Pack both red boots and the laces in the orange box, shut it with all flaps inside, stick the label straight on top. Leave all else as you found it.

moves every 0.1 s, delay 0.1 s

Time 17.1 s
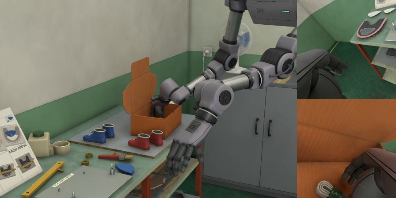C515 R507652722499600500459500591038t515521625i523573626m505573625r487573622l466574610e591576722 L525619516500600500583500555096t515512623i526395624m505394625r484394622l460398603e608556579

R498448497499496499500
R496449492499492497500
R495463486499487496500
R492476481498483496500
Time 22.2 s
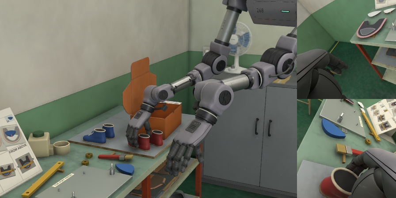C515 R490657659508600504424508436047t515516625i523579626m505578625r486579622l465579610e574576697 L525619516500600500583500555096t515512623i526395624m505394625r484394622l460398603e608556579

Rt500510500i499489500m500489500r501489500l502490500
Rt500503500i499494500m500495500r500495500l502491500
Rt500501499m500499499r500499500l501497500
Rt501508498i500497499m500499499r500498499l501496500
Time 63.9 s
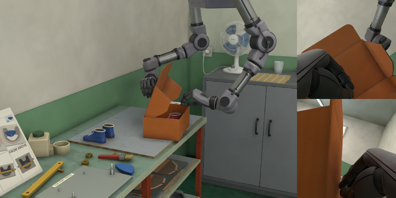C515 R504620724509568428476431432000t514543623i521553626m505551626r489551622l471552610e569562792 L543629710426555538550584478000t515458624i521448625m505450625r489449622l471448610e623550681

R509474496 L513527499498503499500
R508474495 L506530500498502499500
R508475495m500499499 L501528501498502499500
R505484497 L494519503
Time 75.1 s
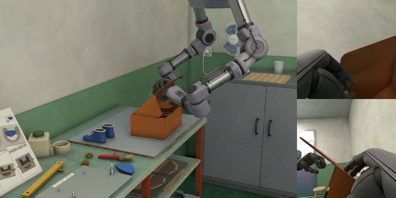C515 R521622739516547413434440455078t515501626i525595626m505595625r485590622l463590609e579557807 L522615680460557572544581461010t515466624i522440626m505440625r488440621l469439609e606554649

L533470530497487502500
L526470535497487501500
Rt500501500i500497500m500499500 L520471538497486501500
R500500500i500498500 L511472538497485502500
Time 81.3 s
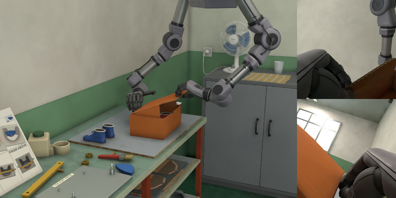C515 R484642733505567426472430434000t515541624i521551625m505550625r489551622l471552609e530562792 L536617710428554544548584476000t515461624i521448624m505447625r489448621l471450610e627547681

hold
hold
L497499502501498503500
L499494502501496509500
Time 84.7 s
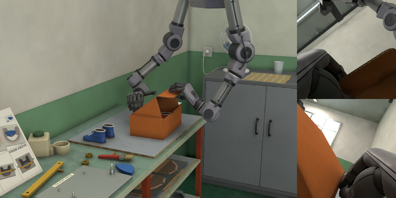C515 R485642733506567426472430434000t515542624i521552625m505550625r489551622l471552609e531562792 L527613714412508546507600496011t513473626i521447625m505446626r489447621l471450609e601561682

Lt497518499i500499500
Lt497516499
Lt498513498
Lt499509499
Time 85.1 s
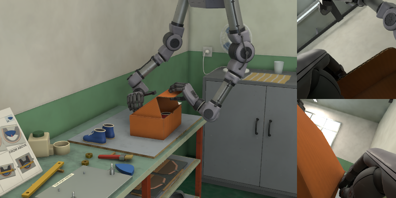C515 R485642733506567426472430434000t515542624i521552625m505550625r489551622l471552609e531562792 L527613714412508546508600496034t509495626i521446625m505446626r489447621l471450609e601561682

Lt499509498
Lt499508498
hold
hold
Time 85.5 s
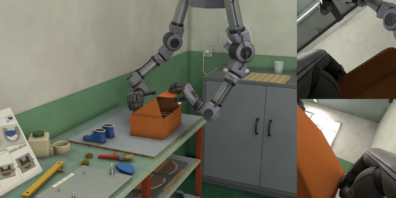C515 R485642733506567426472430434000t515542624i521552625m505550625r489551622l471552609e531562792 L527613714412508546508600496045t507507624i521446625m505446626r489447621l471450609e601561682

L503498499498500496500
L507494497495499491500
L512491496494499488500
L513489495493500486500
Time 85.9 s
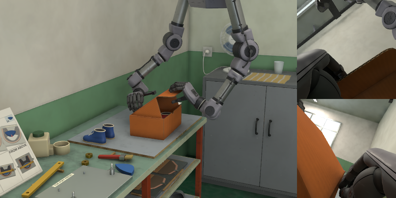C515 R485642733506567426472430434000t515542624i521552625m505550625r489551622l471552609e531562792 L528612713412516546514599493048t507509623i521446625m505446626r489447621l471450609e608558682

Ri500497499 L513489494493500486500
L513491494493500487500
L510494496495499490500
L508496497496499492500
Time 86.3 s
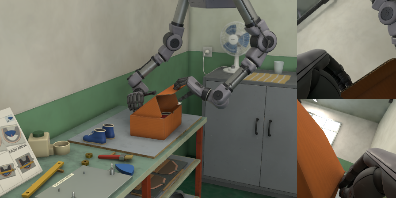C515 R485642733506567426472430434000t515542624i521552625m505550625r489551622l471552609e531562792 L534608711418537543533593483048t507509623i521446625m505446626r489447621l471450609e626549682

L504498498498500495500t500501500
L502499499499500498500
L500500500
hold
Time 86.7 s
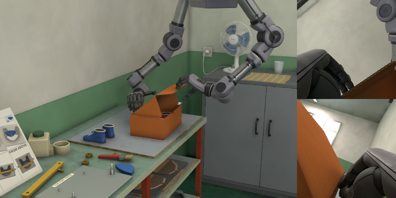C515 R485642733506567426472430434000t515542624i521552625m505550625r489551622l471552609e531562792 L536608710421545541541589480049t507510623i521446625m505446626r489447621l471450609e631545681

Lt500499500
Lt500497500
Lt502487503
Lt502484503
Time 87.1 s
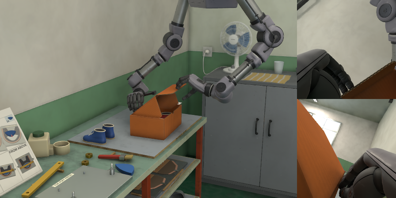C515 R485642733506567426472430434000t515542624i521552625m505550625r489551622l471552609e531562792 L536608710421545541540589480047t507508623i521446625m505446626r489447621l471450609e631545681

Lt502484503
Lt503484502
Lt503484501
Lt503483500
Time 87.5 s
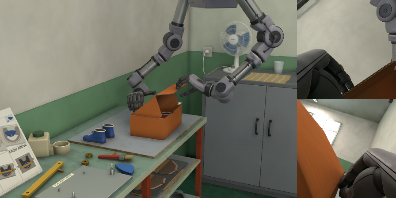C515 R485642733506567426472430434000t515542624i521552625m505550625r489551622l471552609e531562792 L536608710421545541540589480029t510490626i521446625m505446626r489447621l471450609e631545681

Lt503483499
Lt503483498
Lt503483497
Lt503486496
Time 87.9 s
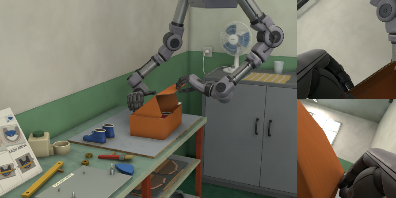C515 R485642733506567426472430434000t515542624i521552625m505550625r489551622l471552609e531562792 L536608710421545541540589480006t514467626i521446625m505446626r489447621l471450609e631545681

hold
Lt503487495
Lt503483494
L500505500501500501500t503484494
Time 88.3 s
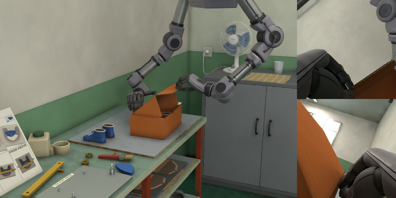C515 R485642733506567426472430434000t515542624i521552625m505550625r489551622l471552609e531562792 L536608710421545541540589480000t515460624i521445625m505444626r489446622l471450609e631545681

L500510501502500503500t503484494
R500500500 L498513502502500504500t503484493m500502499
L496515502502500504500i500502499
L494515502502500503500
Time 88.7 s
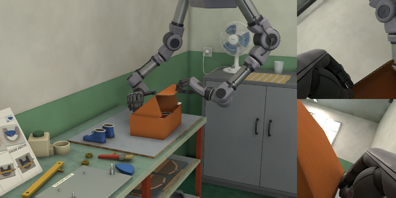C515 R485642733506567426472430434000t515542624i521551625m505550625r489551622l471552609e531562792 L536611710419540542536592482000t516458623i521443626m505443626r489445622l471450609e627548681

L493515503502500503500t500496499
L493515503m500503499
L492516503501500500500i500501500r500502499
L492515504t501491497i500499500r500501500
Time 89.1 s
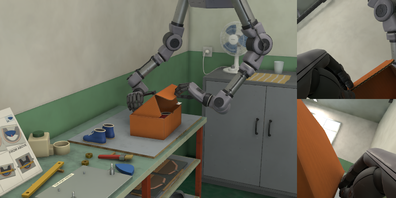C515 R484642733506567426472430434000t515541624i521551625m505550625r489551622l471552609e531562792 L534616711417536542532593484005t515463625i521444625m505442626r489445622l471450609e619553681

L491514504i500498501
L491513504500501499500t501489497i500501500
L490512505t501489497m500504499
Ri500498500 L490510505t501493498
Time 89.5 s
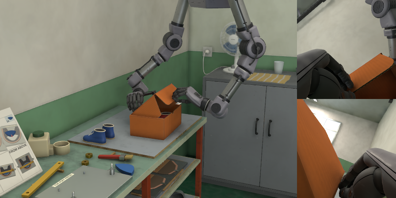C515 R484642733506567426472430434000t515541624i521551625m505550625r489551622l471552609e531562792 L531622712416535543531594484007t515464625i521444625m505438628r489446622l471450609e612556681

L491510504t500496499
L494507503t500501501m500502500
Lt499503501m500498501
Lt499504501m500496502
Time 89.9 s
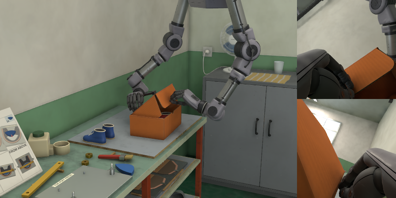C515 R485642733506567426472430434000t515541624i521551626m505550625r489551622l471552609e531562792 L529625713417535543531594484000t515459624i521445625m505444625r489446622l471450609e607559682

Ri500499499 Lm500494503
Rt500504499
Lm500498501
Lm500500501
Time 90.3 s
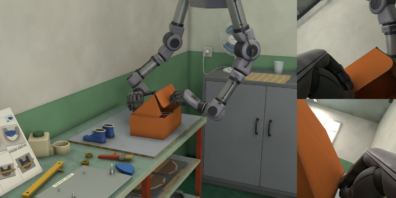C515 R485642733506567426472430434000t514541624i521551625m505550625r489551622l471552609e531562792 L529625713417535543532594484005t514463625i521445625m505440627r489446622l471450609e607559682

Lm500501500
R501496499
R502488499500499500500 Lm500501500
R505482498
R509481496501499499500 Lm500501500
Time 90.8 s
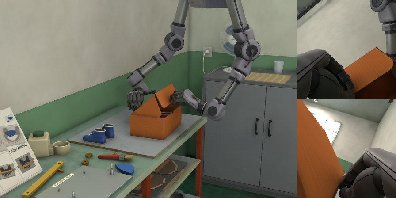C515 R485640733506567426472430434000t514541624i521551625m505550625r489551622l471552609e535563793 L529625713417535543532594484004t514463625i521445625m505442627r489446622l471450609e607559682

R515481493
R517482492 Lm500501500
R519483492 L498502501
R519483492500499499500t502506498i500496499m500498499 L495503502499500498500m500501500
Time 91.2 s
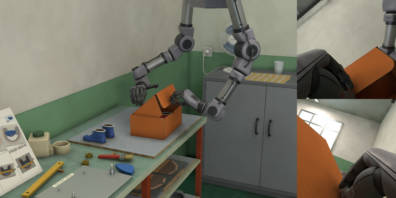C515 R489633731507568427472432433000t513542624i521552625m505550625r489551622l471552609e549564794 L529625713417535543532594484003t514463625i521445625m505444626r489446622l471450609e607559682

R515488493 L493505502499500497500
R509497495501499499500t501505498i500497499 L494508502498500496500m500500501
R504503497501498499500t501502499i500498499m500499499 L495510502498500496500
R503504498t501505498i500496498m500498499 L496508501498500496500
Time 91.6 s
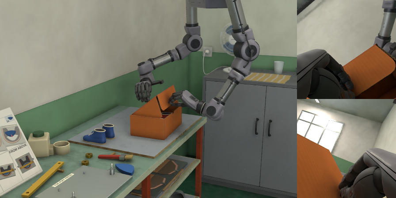C515 R496627728509569428472433432000t514543623i521552626m505551625r489551622l471552609e559564794 L527628714418539542535592483002t514463625i521445625m505447625r489446622l471450609e606559682

R503504498500499499500t502511495i499493497m500496498 L498506500498500496500m500498501
R504505498500499498500t503514494i499491497m500495498 L500504500498500497500
R503504498t503514494
Rt503512495m500495498
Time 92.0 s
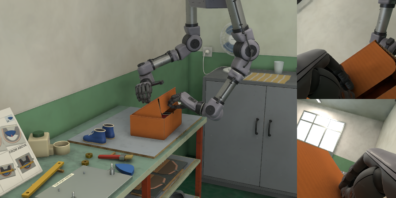C515 R497628728511569429473433431000t513544622i521551625m505551625r489551622l471552609e558564793 L527630714420544541540590481001t514463625i521446625m505448625r489446622l471450609e606559682

L499500500i500498501
Ri499492497m500495498
hold
R503503498t503511495i499493497m500496498 L500500500499500499500
R506505497500499499500 L502500499
R507507496 L504500498499500499500m500498501
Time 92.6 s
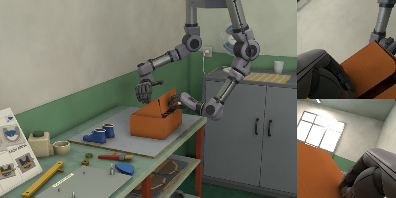C515 R497629728512569429472433431000t513545622i521551626m505552626r489551622l471552609e558564793 L527631714421546541541589480001t514463625i521447625m505448625r489446622l471450609e607559683

R506507497500499499500t503509495 L504500498i500497501
R504507498500499499500t503509496 L503500499
R504507499t503509496i499491496 L502501499
Rt503505499i499493498r500496500l501496500
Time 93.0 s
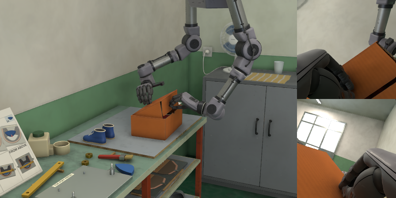C515 R499630727513569429473433431000t513547620i521552626m505553626r489551622l471552609e557564792 L528631714421547540542588479000t514463625i521447625m505448625r489446622l471450609e608558682

Rt502500501i500495498m500496498 Lm500498501
Rt502501501r500501500l500501500
Rt502502500
Rt503504500i499493498m500495498
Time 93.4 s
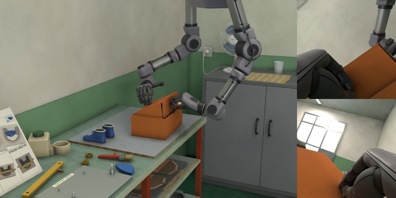C515 R499631727513569429473433431000t513547621i521553626m505553626r489548622l472549609e557564792 L529631713421547540542588479000t514463625i521447625m505449625r489446622l471450609e608558682

R503505498t503505499i499492497r500501500 L500501500
R503506498t503506499i499491497m500494498 L501503500
R503507498t503507498i499490496m500493497 L501504499i500496501
R502506498t503508497i499489496 L501504499
